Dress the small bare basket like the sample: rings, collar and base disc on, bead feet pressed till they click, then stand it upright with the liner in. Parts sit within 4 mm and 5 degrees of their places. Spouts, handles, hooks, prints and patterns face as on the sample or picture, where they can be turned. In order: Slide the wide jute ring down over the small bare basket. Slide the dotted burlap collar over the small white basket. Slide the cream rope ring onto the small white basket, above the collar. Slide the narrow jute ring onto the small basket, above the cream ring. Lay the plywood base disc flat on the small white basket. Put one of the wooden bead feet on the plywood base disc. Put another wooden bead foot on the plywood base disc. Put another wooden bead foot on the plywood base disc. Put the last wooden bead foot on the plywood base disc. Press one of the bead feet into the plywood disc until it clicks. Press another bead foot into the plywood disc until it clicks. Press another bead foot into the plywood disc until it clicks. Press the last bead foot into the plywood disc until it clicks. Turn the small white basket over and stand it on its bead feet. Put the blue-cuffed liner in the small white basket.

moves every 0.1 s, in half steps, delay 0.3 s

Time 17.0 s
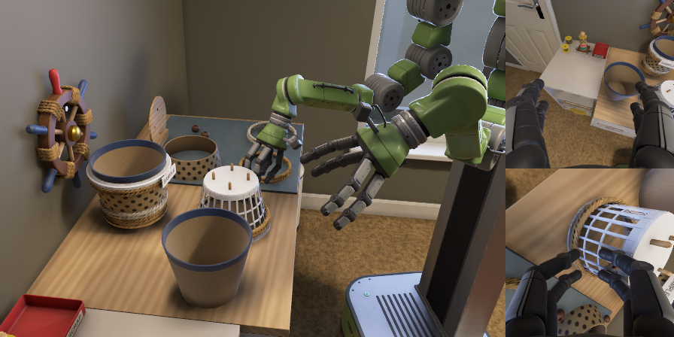C531 R506675529464585462442447438027t518478646i518521646m482521646r482478647e599634582 L529607414422562491488500599126t518574647i518426647m482426647r482574647e617614468

hold
hold
R509478511t500494500i500506500m500506500r500495499
R518454519499500501500t500488500i500512500m500512500r500489499
R522436523t500484500i500516500m500517500r500484500
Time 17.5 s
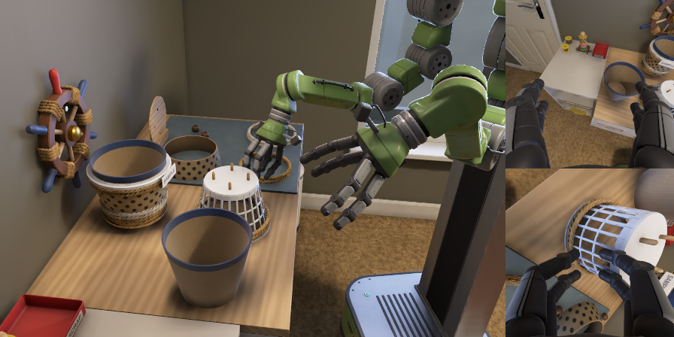C531 R505672529464585462442447438026t518479646i518521646m482521646r482478647e598633582 L529607414422562491488500599126t518574647i518426647m482426647r482574647e617614468

R521430522t500483500i500518500m500518500r500482500
R508440518499502499500t500483500i500518500m500518500r500482500
R495458514496506496500t500483500i500519500m500518500r500482500
R478474521490516493500t500483500i500519500m500518500r500482500
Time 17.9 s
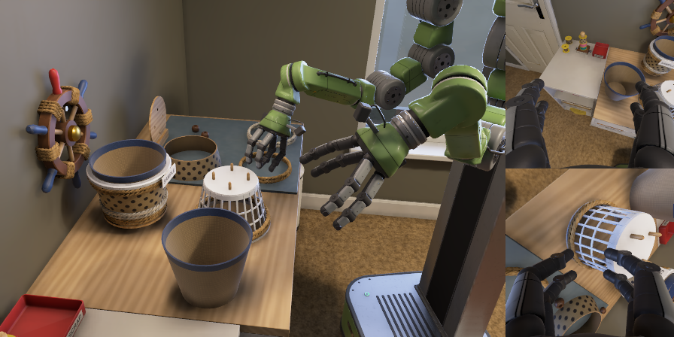C531 R508665532463585461442447439048t518467647i518531646m482531646r482469646e601632583 L529607414422562491488500599126t518574647i518426647m482426647r482574647e617614468

R466486531485526492500t500485500i500516500m500516500r500484500
R459494536483530492500
R459500539480530492500
R459504539480532492500
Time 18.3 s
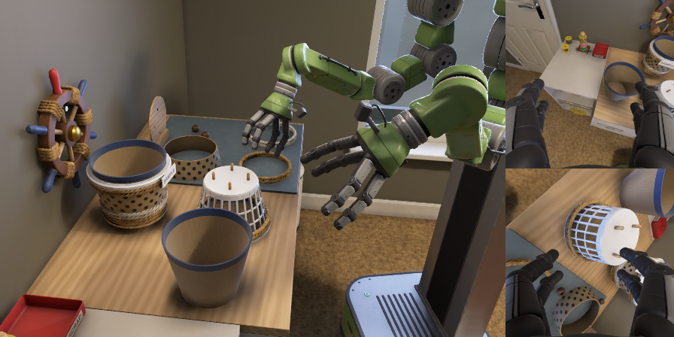C531 R507655536463584460437446444094t518445647i518554647m482554647r482446647e599629584 L529607414422562491488500599126t518574647i518426647m482426647r482574647e617614468

R461506537480532492500
R463508534480532492500
R463510534480532492500
R463510534480532492500
